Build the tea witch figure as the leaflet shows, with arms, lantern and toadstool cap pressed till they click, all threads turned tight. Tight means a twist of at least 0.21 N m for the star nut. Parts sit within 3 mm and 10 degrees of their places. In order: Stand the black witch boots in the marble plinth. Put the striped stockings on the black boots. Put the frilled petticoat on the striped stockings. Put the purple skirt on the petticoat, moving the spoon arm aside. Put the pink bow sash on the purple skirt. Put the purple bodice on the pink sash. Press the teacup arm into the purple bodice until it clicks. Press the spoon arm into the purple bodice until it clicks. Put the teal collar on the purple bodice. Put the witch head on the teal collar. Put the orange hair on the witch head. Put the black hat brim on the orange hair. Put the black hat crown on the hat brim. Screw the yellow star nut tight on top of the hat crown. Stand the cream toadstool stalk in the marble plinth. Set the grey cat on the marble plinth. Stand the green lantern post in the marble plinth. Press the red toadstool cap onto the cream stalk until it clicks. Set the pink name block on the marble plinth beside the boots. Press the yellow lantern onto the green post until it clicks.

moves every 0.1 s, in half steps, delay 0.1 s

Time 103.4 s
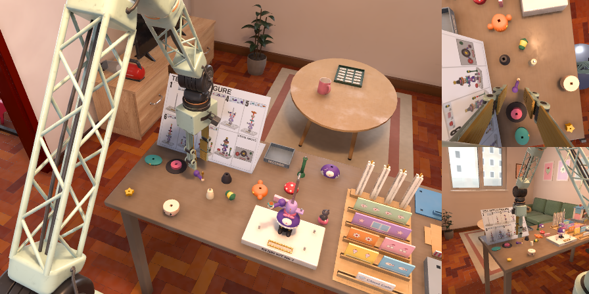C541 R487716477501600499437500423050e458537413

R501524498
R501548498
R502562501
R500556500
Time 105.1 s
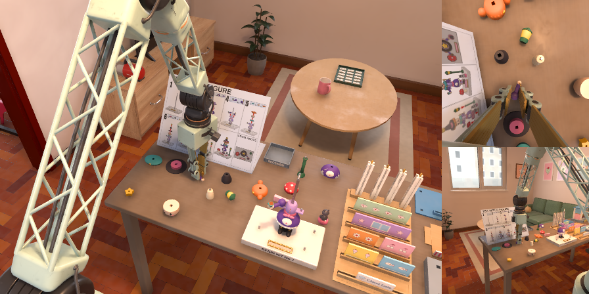C541 R487732477500600500437500422022e463546423

R524454486
R548440472500504500500
R569440461499508502500
R581446452499508502500
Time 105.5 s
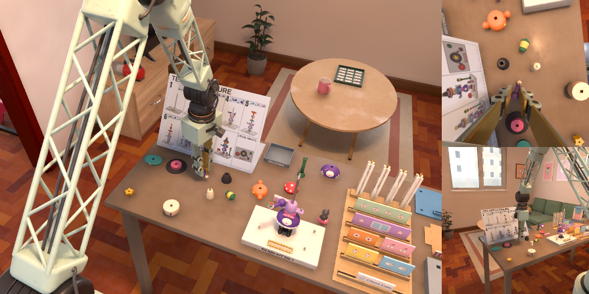C541 R491725475500600500436501423022e464541415

R584452449498508499500
R585456448497508498500
R585458448497508498500
R587458449497508498500
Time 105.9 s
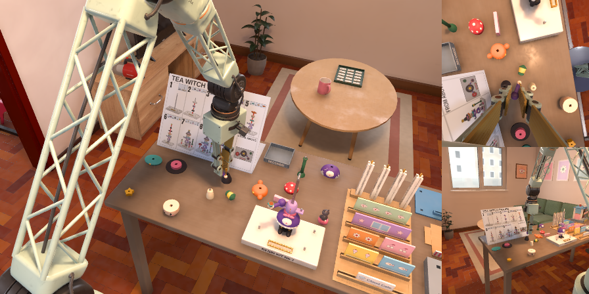C541 R511713463499600501431500428022e471535402

R589458450498508496500
R587460449498508496500
R587460449497508498500
R587458449497510498500
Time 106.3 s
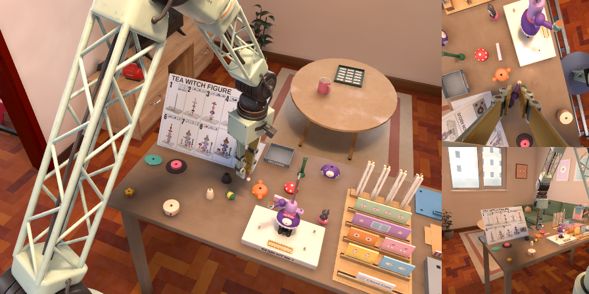C541 R530703452499600501427500432022e478532391

R587458449497510498500
R588458447498508496500
R590460448498508496500
R587460449497508498500
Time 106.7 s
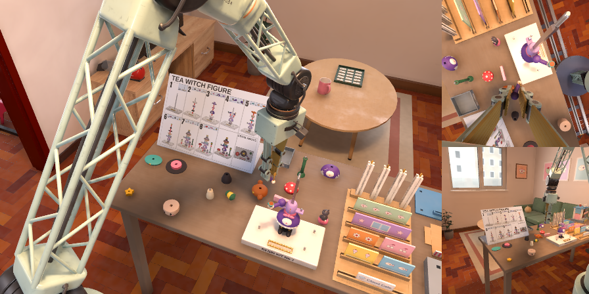C541 R546695442498600501423500437022e484530381

R585460448497508498500
R584460442498508496500
R580462437498508496500
R563468426497508498500
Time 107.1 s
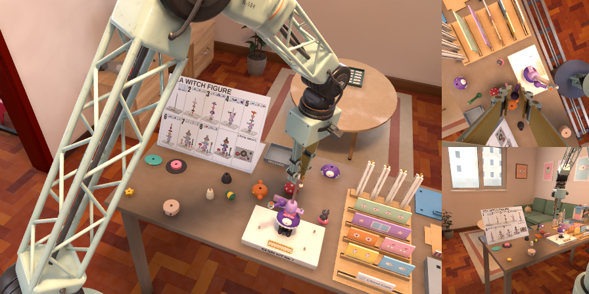C541 R567685429499600501418500442022e490530374

R541482417497508498500
R502514425498506496500
R467546442
R456552463
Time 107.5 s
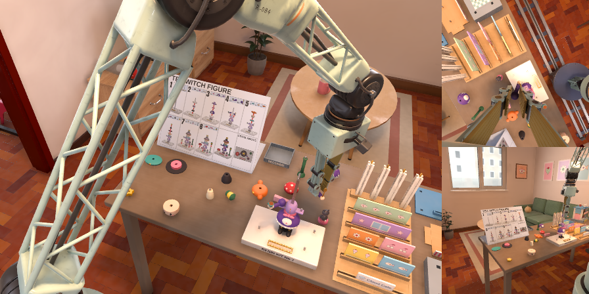C541 R576680414499600501416500446022e492529365

R465538480
R482520492
hold
hold
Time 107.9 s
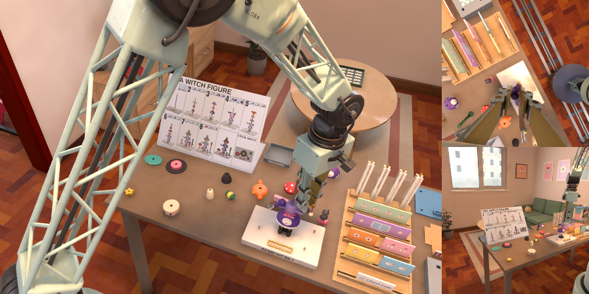C541 R569690407501600500415501447022e490528364

hold
R499512502500502500500
R499520502
R499520502500502500500
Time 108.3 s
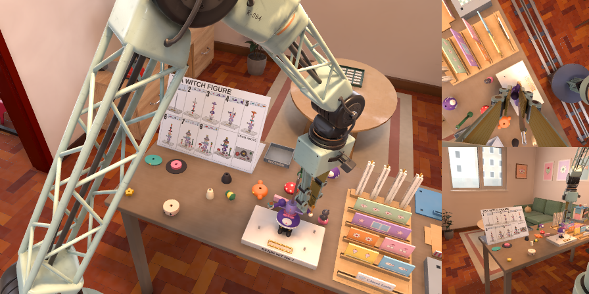C541 R568691407500600500415500447022e491528364

R500512500
R500510500
R500512500
R500512500
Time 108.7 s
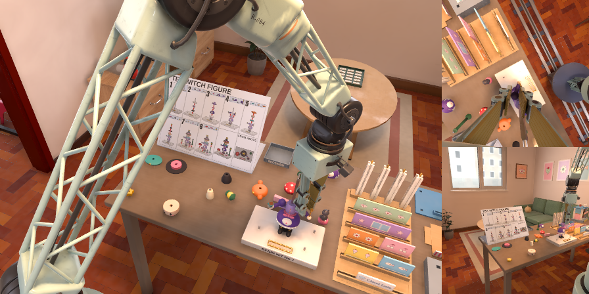C541 R568694407500600500415500448022e493529366

R500510500
hold
hold
hold
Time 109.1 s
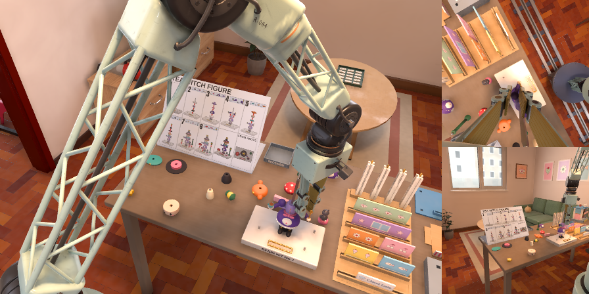C541 R569696407500600500415500448022e494530366

R498506499500500500490
R498508499
R500512500
R500516500
R500518500
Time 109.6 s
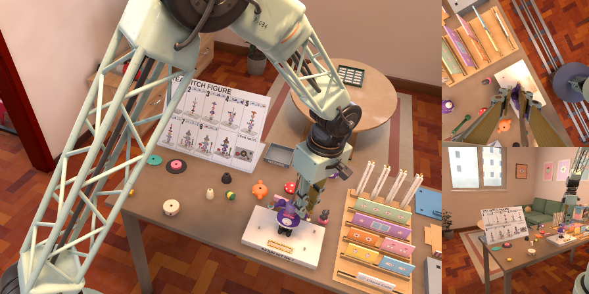C541 R568696407500600500415500448022e494530366

R500520500
hold
hold
R500512500
R500504500
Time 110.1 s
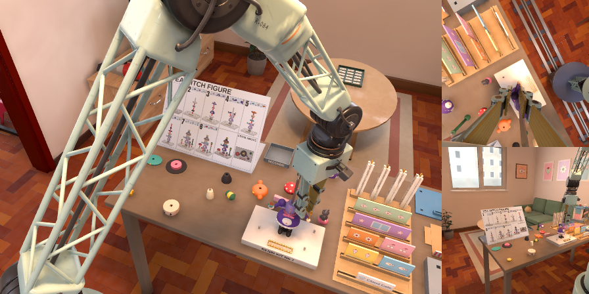C541 R569697407499600501415500448021e494530366

R500496500
R500488500
R500488500
hold
